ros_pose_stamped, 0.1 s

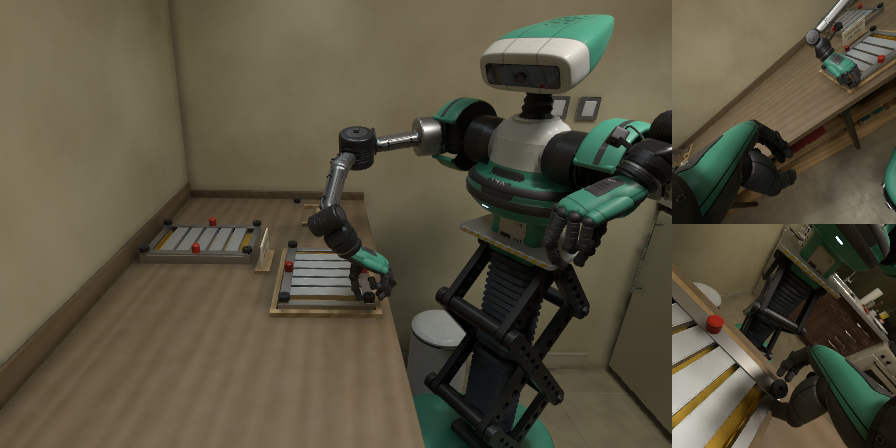R 423 -61 50, 0 2 -100, -95 31 1, 34, tips 15 22 124, 24 71 125, 6 71 125, -10 40 66, -22 39 59. L 327 310 285, -1 0 -100, -88 48 1, 16, tips 15 -31 125, 23 -61 126, 7 -62 126, -10 -40 66, -21 -39 59. Base. Camera 944 625 573, -49 -79 -38, -86 52 3
right_pose: {position: {x: 0.4234, y: -0.0606, z: 0.0498}, orientation: {x: -0.588, y: 0.809, z: 0.009, w: 0.004}}
right_gripper: {position: 0.0339}
right_thumb: {thumb_x: 0.0150, thumb_y: 0.0222, thumb_z: 0.1244}
right_index: {index_x: 0.0242, index_y: 0.0711, index_z: 0.1255}
right_middle: {middle_x: 0.0061, middle_y: 0.0710, middle_z: 0.1251}
right_ring: {ring_x: -0.0102, ring_y: 0.0400, ring_z: 0.0659}
right_little: {little_x: -0.0217, little_y: 0.0387, little_z: 0.0593}
left_pose: {position: {x: 0.3274, y: 0.3100, z: 0.2846}, orientation: {x: 0.511, y: -0.860, z: -0.003, w: 0.005}}
left_gripper: {position: 0.0156}
left_thumb: {thumb_x: 0.0155, thumb_y: -0.0312, thumb_z: 0.1248}
left_index: {index_x: 0.0233, index_y: -0.0615, index_z: 0.1257}
left_middle: {middle_x: 0.0067, middle_y: -0.0620, middle_z: 0.1256}
left_ring: {ring_x: -0.0100, ring_y: -0.0401, ring_z: 0.0659}
left_little: {little_x: -0.0215, little_y: -0.0392, little_z: 0.0591}
base: {forward: 0.0000, left: 0.0000, turn_left: 0.000}

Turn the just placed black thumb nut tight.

right_pose: {position: {x: 0.4233, y: -0.0617, z: 0.0495}, orientation: {x: -0.772, y: 0.636, z: 0.004, w: 0.001}}
right_gripper: {position: 0.0336}
right_thumb: {thumb_x: 0.0152, thumb_y: 0.0222, thumb_z: 0.1244}
right_index: {index_x: 0.0241, index_y: 0.0706, index_z: 0.1249}
right_middle: {middle_x: 0.0061, middle_y: 0.0711, middle_z: 0.1250}
right_ring: {ring_x: -0.0103, ring_y: 0.0398, ring_z: 0.0650}
right_little: {little_x: -0.0215, little_y: 0.0387, little_z: 0.0594}
left_pose: {position: {x: 0.3271, y: 0.3099, z: 0.2844}, orientation: {x: 0.511, y: -0.860, z: -0.003, w: 0.006}}
left_gripper: {position: 0.0157}
left_thumb: {thumb_x: 0.0153, thumb_y: -0.0314, thumb_z: 0.1250}
left_middle: {middle_x: 0.0067, middle_y: -0.0620, middle_z: 0.1257}
left_ring: {ring_x: -0.0100, ring_y: -0.0400, ring_z: 0.0659}
left_little: {little_x: -0.0212, little_y: -0.0392, little_z: 0.0585}
base: {forward: -0.0001, left: 0.0000, turn_left: 0.000}
